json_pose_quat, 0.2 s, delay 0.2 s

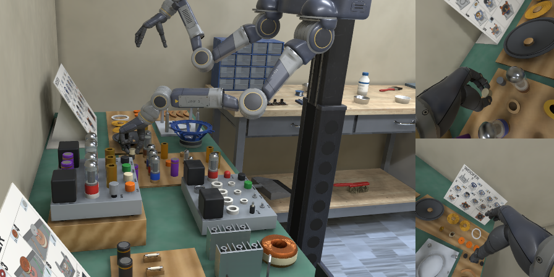R 541 -377 375, 0 0 -100, 100 0 0, 96, tips 15 -12 123, 21 106 124, 4 106 125, -13 107 122, -28 104 102. L 659 65 56, 0 0 -100, -86 50 0, 16, tips 16 -31 124, 24 -63 125, 6 -62 125, -10 -40 63, -21 -39 57. Base. Camera 774 1481 595, -25 -91 -33, -97 25 6
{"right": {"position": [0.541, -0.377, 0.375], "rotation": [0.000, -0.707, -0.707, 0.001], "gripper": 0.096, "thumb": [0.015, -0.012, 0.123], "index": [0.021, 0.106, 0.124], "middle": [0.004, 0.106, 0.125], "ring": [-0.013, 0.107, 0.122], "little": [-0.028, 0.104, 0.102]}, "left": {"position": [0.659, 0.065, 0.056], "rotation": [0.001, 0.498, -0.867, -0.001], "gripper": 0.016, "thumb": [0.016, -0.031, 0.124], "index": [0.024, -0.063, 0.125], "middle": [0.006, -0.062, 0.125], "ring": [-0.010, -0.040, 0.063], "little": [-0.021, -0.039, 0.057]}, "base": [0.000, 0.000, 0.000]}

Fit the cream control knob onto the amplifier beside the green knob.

{"left": {"position": [0.637, 0.092, 0.140], "rotation": [-0.001, 0.514, -0.858, -0.001], "gripper": 0.001, "thumb": [0.016, -0.047, 0.119], "index": [0.022, -0.054, 0.123], "middle": [0.006, -0.054, 0.122], "ring": [-0.010, -0.040, 0.058], "little": [-0.021, -0.040, 0.053]}}
